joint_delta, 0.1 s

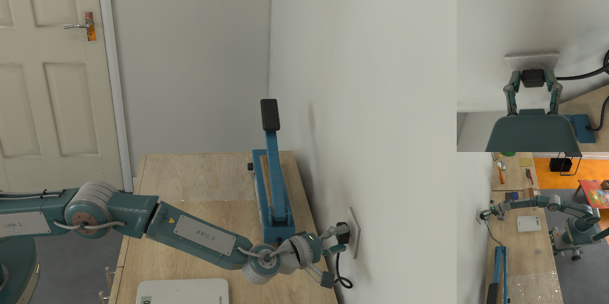R joints 12 70 41 -64 -40 -33, 890 -70 200, 92 39 -1, -2 1 -100, 39. Base. Camera 618 -951 916, 2 87 -49, 100 -3 -1

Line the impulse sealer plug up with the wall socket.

R496526446481521529461 B500500500
